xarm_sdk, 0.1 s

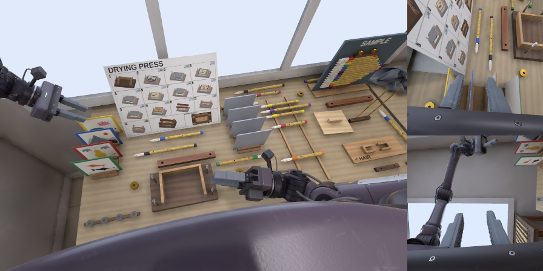R 276 -80 1048, 27 95 14, 8 13 -99, 35. L 590 299 1009, -3 -64 -77, -100 0 3, 35. Base. Head -12 59. Camera 122 -13 1532, 50 -10 -86, -20 -98 0
right.set_servo_cartesian([275.9, -80.4, 1048.2, -81.7, -2.2, -16.1])
right.set_gripper_position(268)
left.set_servo_cartesian([590.4, 299.1, 1008.6, 177.6, -39.8, -88.6])
left.set_gripper_position(272)
base.move(0.0, 0.0, 0.0)
head.move(-11.6, 59.0)

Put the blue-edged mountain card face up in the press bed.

right.set_servo_cartesian([276.0, -80.1, 1032.8, -81.7, -2.2, -16.1])
left.set_servo_cartesian([590.0, 299.0, 992.7, 177.6, -39.9, -88.5])
head.move(-11.4, 58.8)
